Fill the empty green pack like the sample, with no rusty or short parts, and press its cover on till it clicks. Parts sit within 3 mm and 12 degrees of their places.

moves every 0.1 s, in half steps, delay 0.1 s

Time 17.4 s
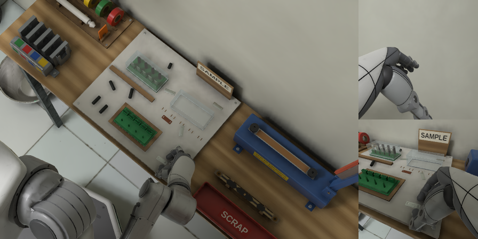C571 R492912363457585531558500582009t517533622i518569624m507547580r489543572e446870257 L421739422596528493483533407103t509510633i525388635m507387635r489387631e324781457

R498502500t501505500i501495500
Ri501495500
Rt501505500i501495500
Rt501505500i500495500
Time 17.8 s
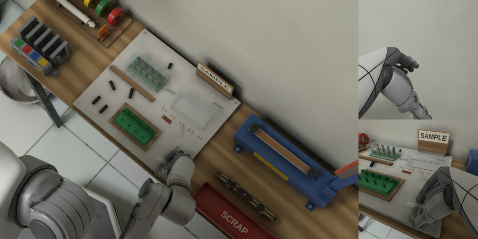C571 R492912363457585531558499582002t517537622i519564624m507547580r489543572e446870257 L421739422596528493483533407103t509510633i525388635m507387635r489387631e324781457

Ri500495500
Rt501504500i500495500
Rt500501499i500499499
R498502498t501504498i501496497m500500498r500500498
Rt501505498i501495497m500500496r500500497
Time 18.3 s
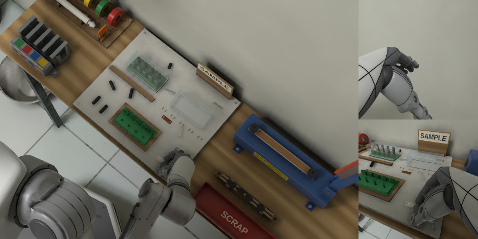C571 R492912363457585531558499582000t518540622i519561624m507547580r489543572e446870257 L421739422596528493483533407103t509510633i525388635m507387635r489387631e324781457

Rr500500497
Rt500505499m500500497r500500497
Rm500500497r500500497
Rm500500497r500500497
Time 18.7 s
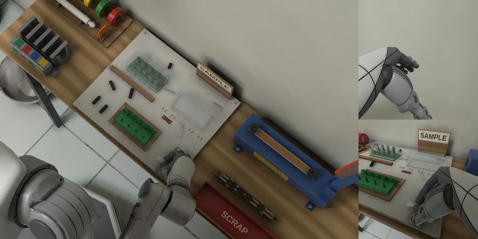C571 R492912363457585531558499582000t518540622i519561624m507547576r489544568e446870257 L421739422596528493483533407103t509510633i525388635m507387635r489387631e324781457

hold
Rm500500497r500501497
hold
R500498498
Rm500501498r500501498
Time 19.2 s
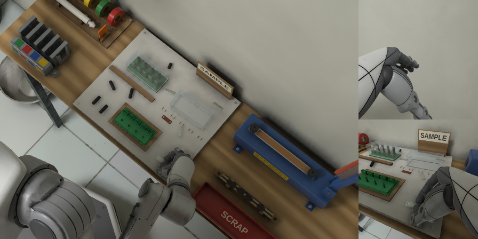C571 R492912363457585531558499582000t518540622i519561624m507547572r489544564e446870257 L421739422596528493483533407103t509510633i525388635m507387635r489387631e324781457

R500494498498500500500i500496498
R498488498t500503499i500497499m500501500r500501500
R498482500m500500502r500500502
R498478498
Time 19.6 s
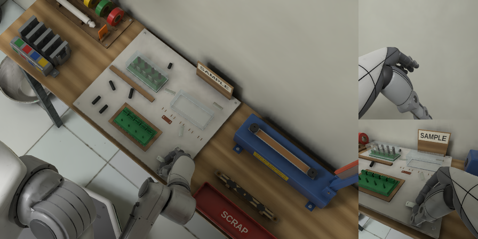C571 R492911363457585530558500582000t518540623i519561624m507548570r489545563e446870257 L421739422596528493483533407103t509510633i525388635m507387635r489387631e324781457

R500476498m500499502r500499502
R500478498
R500484498
hold
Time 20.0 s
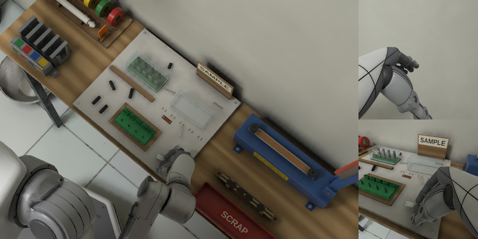C571 R492906363457585530558500582000t518540623i519561624m507547573r489545565e447870256 L421739422596528493483533407103t509510633i525388635m507387635r489387631e324781457

R498496500
hold
hold
R489482511501496494500
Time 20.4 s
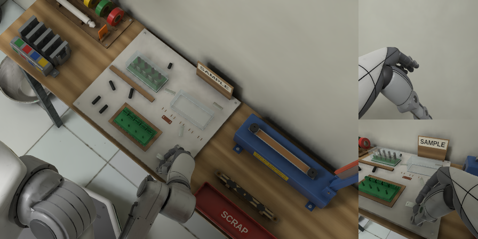C571 R492906363457585530558500582000t518540623i519561624m507547573r489545565e447870256 L421739422596528493483533407103t509510633i525388635m507387635r489387631e324781457

R477468525502490486500
R467466536506478468500
R461474540508468453500
R459480539509462447500
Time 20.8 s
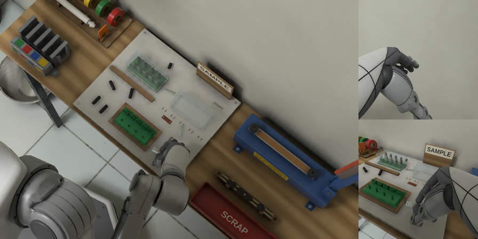C571 R487900369469591528547489588000t518540623i519561624m507547573r489545565e447871259 L421739422596528493483533407103t509510633i525388635m507387635r489387631e324781457

R459484537509462445500
R462486534509462445500
R462490532509462445500e500502502
R464494532511462445500t500504498i501496498e504500500
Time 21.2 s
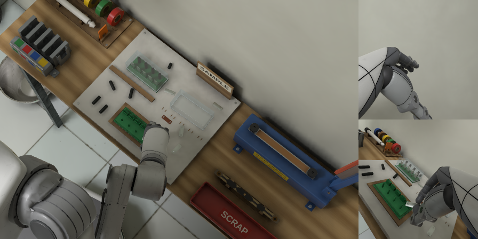C571 R480897377501596529512472595000t518540623i519561624m507547573r489545565e447872259 L421739422596528493483533407103t509510633i525388635m507387635r489387631e324781457

R464496530511462445500t500505498i501495498e512498499
R466496530509462445500t500505498m500501499r500501499e522498501
R466498530509460445500t500505498i501494497m500501498r500501498e526500501
R466500528509460445500t500505498e530500504
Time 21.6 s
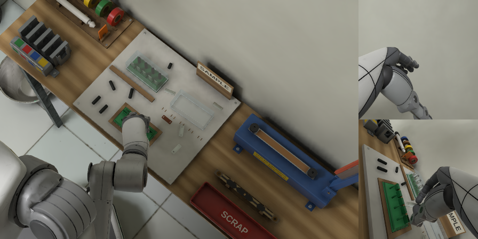C571 R474896385531587539471469591000t518540622i519561624m507547572r489545564e450872260 L421739422596528493483533407103t509510633i525388635m507387635r489387631e324781457

R466502528509462447500t500505498m500500498r500500498e534500504
R468506528508464449500t500505498
R470508529510464451500
R473510525507468457500
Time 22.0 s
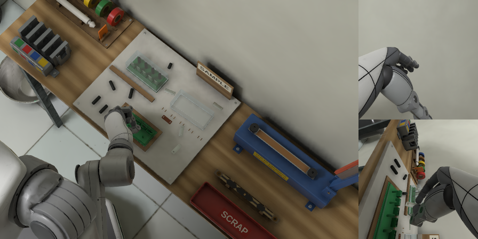C571 R468896392549568555438484576000t518540622i519561624m507548570r489545562e457872261 L421739422596528493483533407103t509510633i525388635m507387635r489387631e324781457

R477512523506476465500
R482518518505484476500
R484520514501490488500t500505499i501495498
R491512507500496496500t500503499i500496498m500500501r500500501
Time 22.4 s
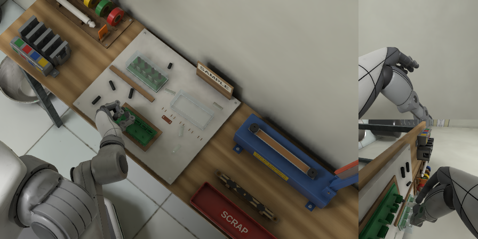C571 R463899398554553565424497565000t518540622i519561624m507548570r489545562e459873264 L421739422596528493483533407103t509510633i525388635m507387635r489387631e324781457

Rm500500502r500500502
R500500498m500500503
Rt500504499
hold
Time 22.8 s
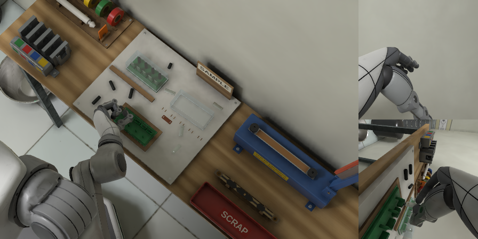C571 R463900399554553566423498564000t518540622i519561624m507547572r489545564e459873265 L421739422596528493483533407103t509510633i525388635m507387635r489387631e324781457

hold
hold
R502498498t500504498m500500501r500499501
hold
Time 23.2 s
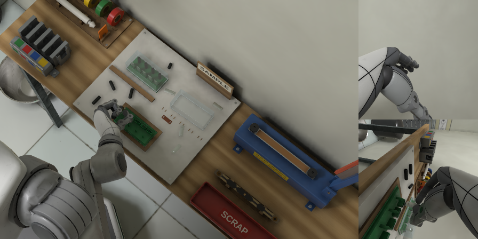C571 R463900399554553566423498564000t518540623i519561624m507548573r489545564e460873265 L421739422596528493483533407103t509510633i525388635m507387635r489387631e324781457

hold
hold
R500502498
hold
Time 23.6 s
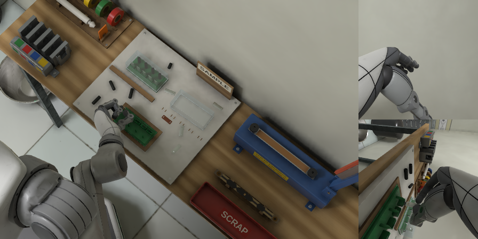C571 R463900399554553566423498564000t518540622i519561624m507547573r489544565e460873265 L421739422596528493483533407103t509510633i525388635m507387635r489387631e324781457

R500504498
R500504498
R498504498
R498504498
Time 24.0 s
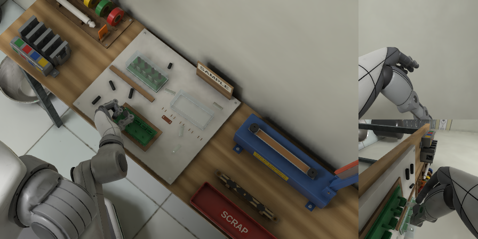C571 R463901399554553566423498564000t518540622i519561624m507547573r489544565e459873265 L421739422596528493483533407103t509510633i525388635m507387635r489387631e324781457

R500506498
R500506498
R500506498
R500506498
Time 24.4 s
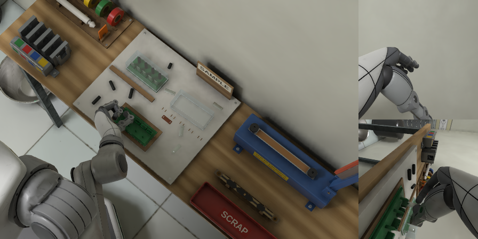C571 R463903399554553566423498564000t518540622i519561624m507547573r489544565e459873265 L421739422596528493483533407103t509510633i525388635m507387635r489387631e324781457

hold
hold
hold
Rt500502499i501498499
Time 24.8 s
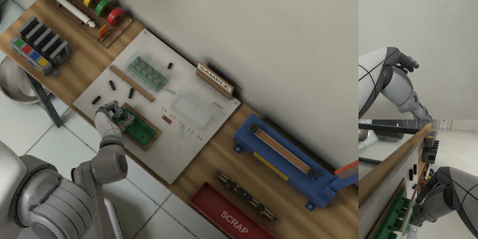C571 R463904399554553566423498564000t518540622i519561624m507547573r489544565e459873265 L421739422596528493483533407103t509510633i525388635m507387635r489387631e324781457

Rt500499500i500499500
Ri500501500
hold
Rt500498500i500503500m500500501r500500501
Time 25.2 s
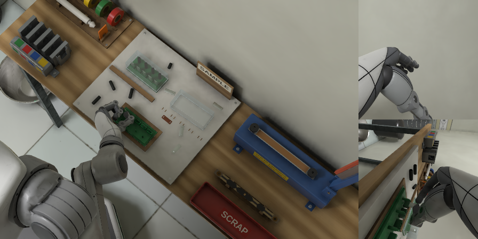C571 R463903399554553566423498564000t518539622i519562624m507547573r489544565e459873265 L421739422596528493483533407103t509510633i525388635m507387635r489387631e324781457

Rt499497500i499504500m500500502r500499503
Rm500500502r500499505
Rm500500502
Rm500500502r500500503
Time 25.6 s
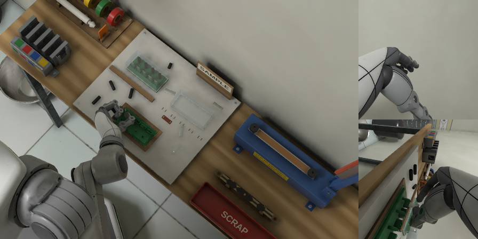C571 R463903399554553566423498564004t517536622i518566624m507547576r489543569e459873265 L421739422596528493483533407103t509510633i525388635m507387635r489387631e324781457

Rm500500502
R498498498m500500502r500500501
R498496496m499500502
R497492494t500498500i500501500m499500502
R495488491m500500502
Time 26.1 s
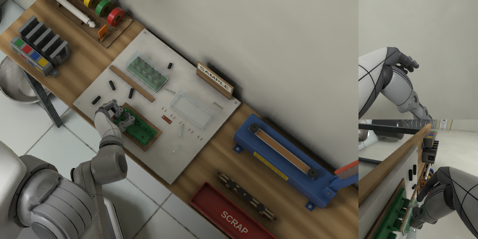C571 R463903398554553566423498564005t517536622i518566624m507547578r489543571e458873264 L421739422596528493483533407103t509510633i525388635m507387635r489387631e324781457

R495488493m500500502
Ri500500499
hold
R500500498
hold
Re518498502
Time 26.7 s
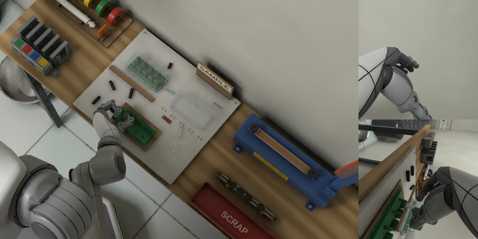C571 R462901397554553566423498564006t517534622i518567623m507547580r489543571e458873263 L421739422596528493483533407103t509510633i525388635m507387635r489387631e324781457

Re552492506
Re577488511
Re589484517
Re592480523
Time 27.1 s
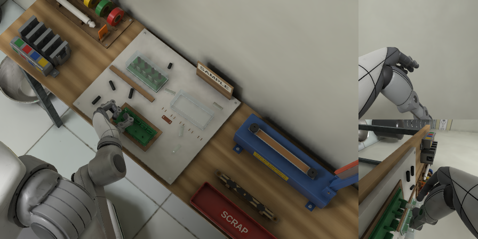C571 R462902397554553566424498564006t517534622i518567623m507547580r489543571e472870265 L421739422596528493483533407103t509510633i525388635m507387635r489387631e324781457

Re595474530
Re598470538
Re597466546
Re598460556
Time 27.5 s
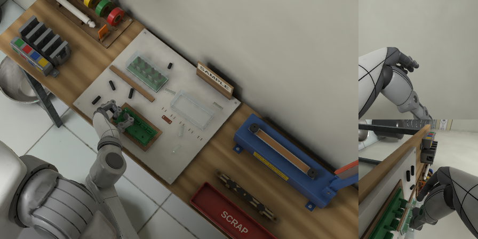C571 R462902397554552566424498564006t517534622i518567623m507547580r489543571e492864272 L421739422596528493483533407103t509510633i525388635m507387635r489387631e324781457

Re599456566
Re593452576
Re587450583
Re574448586
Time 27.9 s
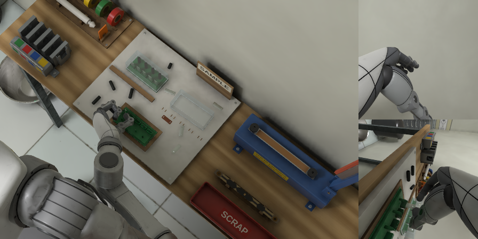C571 R462901397554552566424498564006t517534622i518567623m507547580r489543571e512854287 L421739422596528493483533407103t509510633i525388635m507387635r489387631e324781457

Re547464560
hold
hold
hold
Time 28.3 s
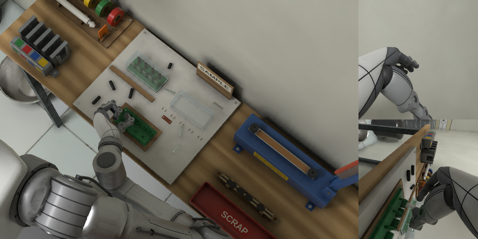C571 R462902397554553566423498564006t517534622i518567623m507547580r489543571e517850295 L421739422596528493483533407103t509510633i525388635m507387635r489387631e324781457

hold
R507482489502504504500t500498500i500502500
R519468480505510511500
R527472477511524524500
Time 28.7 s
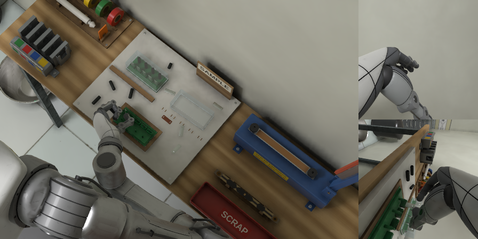C571 R463899396554554565425496566008t517534622i518568623m507547580r489543571e518848291 L421739422596528493483533407103t509510633i525388635m507387635r489387631e324781457

R531482478516538534500e480510449
R531488480519544541500e470518452
R530492482521546543500e463524453
R530494484521548543500e459528457
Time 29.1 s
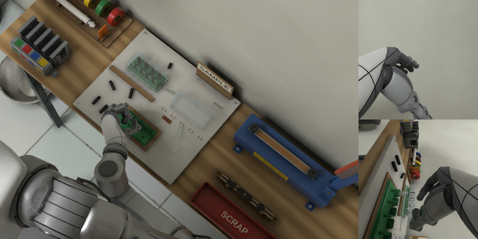C571 R470896391555561557450470581009t517533622i518569623m507547580r489543571e513851280 L421739421596528493483533407103t509510633i525388635m507387635r489387631e324781457

R530496486519548543500
R528498485519546543500
R528498485519546543500
R528498485519548541500e451528476
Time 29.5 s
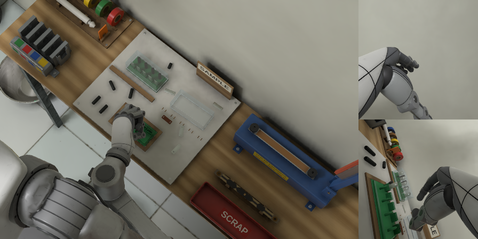C571 R477896388551572548493448585009t517533622i518569623m507547580r489543571e503857273 L421739422596528493483533407103t509510633i525388635m507387635r489387631e324781457

R528498485519548541500e450528482
R530500486521548543500e450528482
R530502486521548543500
R530502486519546543500
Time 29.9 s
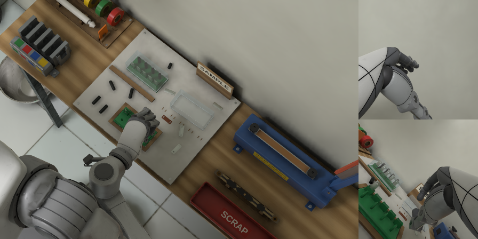C571 R483896385542580542539442571009t517533622i518569623m507547580r489543571e493862268 L421739422596528493483533407103t509510633i525388635m507387635r489387631e324781457

R530502486519546543500
R530502486519548543500e446526495
R530504486517548542500e447526502
R530506488517546542500e447526504
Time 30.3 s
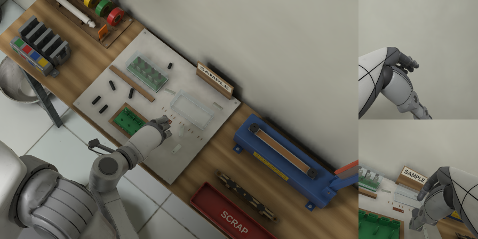C571 R489897382529586542577453543009t517533622i518569623m507547580r489543571e482867266 L421739421596528493483533407103t509510633i525388635m507387635r489387631e324781457

R530508486519546543500e447526506
R532508486519546543500e449524508
R532508486517544540500e450522512
R530510488516540536500e458518515
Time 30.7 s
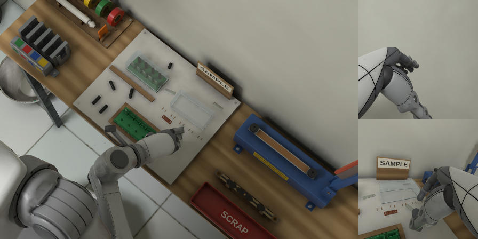C571 R496899379516587547597478508009t517533622i518569623m507547580r489543571e471871267 L421739422596528493483533407103t509510633i525388635m507387635r489387631e324781457

R528512489512534530500e468516516
R525516495509526521500e480512516
R522520499506516515500
R514512500503508506500
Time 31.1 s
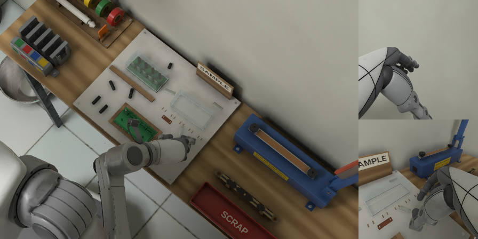C571 R502902378509585552599499485009t517533622i518569623m507547580r489543571e466873269 L421739422596528493483533407103t509510633i525388635m507387635r489387631e324781457

hold
hold
hold
hold
hold
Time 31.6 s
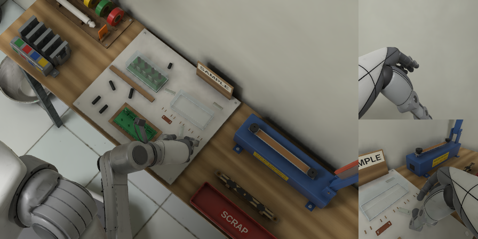C571 R503903378509585553599500483009t517533622i518569623m507547580r489543571e466874269 L421739422596528493483533407103t509510633i525388635m507387635r489387631e324781457

R501514510
R501528522
R503532525498502500500
R502532518
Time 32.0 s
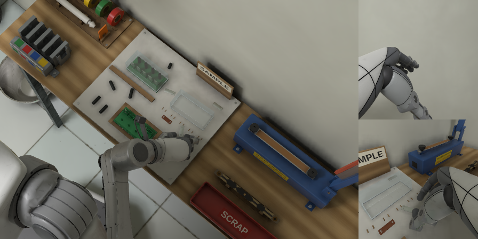C571 R503908382509585552598500482009t517533622i518569623m507547580r489543571e465875273 L421739422596528493483533407103t509510633i525388635m507387635r489387631e324781457

R501526512500502500500
R500518504
R500510498e506500503
hold
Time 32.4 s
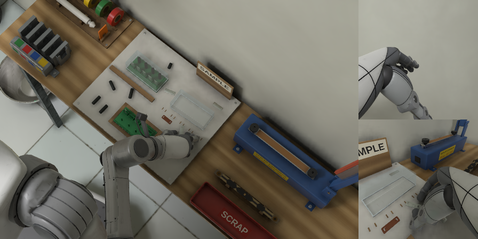C571 R504912384510585552598500481009t517533622i519569623m507547580r489543571e465876275 L421739422596528493483533407103t509510633i525388635m507387635r489387631e324781457

hold
R500502498i499500500
Rt501503500i500497500
Rt501504500i500496500
hold
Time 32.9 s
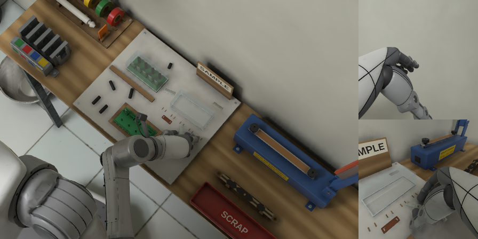C571 R504912384510585552598500481006t517535622i518567623m507547580r489543571e465876275 L421739422596528493483533407103t509510633i525388635m507387635r489387631e324781457

Rt500504501i500496501
Rt500504501i500496501
Ri500496501
Rt501505500i501495500
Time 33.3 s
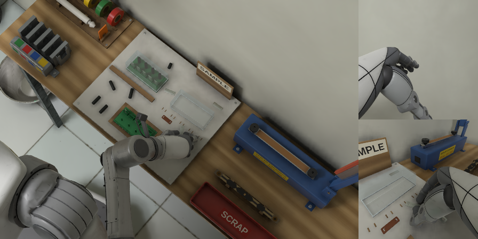C571 R504912384510585552598500481000t518539623i519563624m507547580r489543571e465876275 L421739422596528493483533407103t509510633i525388635m507387635r489387631e324781457

Rt501505500i501495500
Rt500502500i500497500
Rt500503498i500497498m500500499
Rt501505498i501495497m500500496r500500497
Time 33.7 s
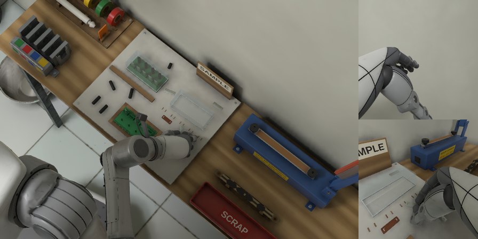C571 R504912384510585552598500481000t518540623i519561624m507547580r489543571e465876275 L421739421596528493483533407103t509510633i525388635m507387635r489387631e324781457

Ri501495497
Rt501506498m500500497r500500497
R498498498m500500497r500500497
R500492498
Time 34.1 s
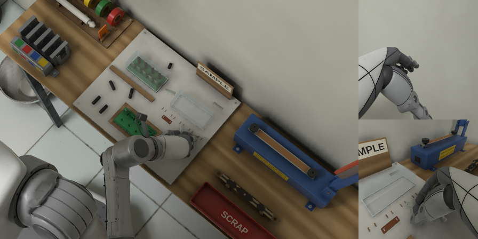C571 R504912384510585552598500481000t518541622i519562624m507547576r489543567e465876275 L421739422596528493483533407103t509510633i525388635m507387635r489387631e324781457

R500486498m500500497r500500497
R500480498t501504499i500496499m500500497r500501498
R498476498
R498476498m500501500r500501500
